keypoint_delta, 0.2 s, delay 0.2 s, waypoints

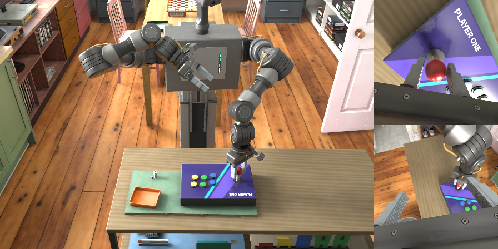R 80 731 1262, 77 58 -25, -20 -15 -97, 110. L 205 1045 1080, 0 100 0, -77 0 -64, 41. Base. Camera 1149, 0 60 80, 100 0 0

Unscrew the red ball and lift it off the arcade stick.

R500500500 L500499500536501521464501478 B500500500
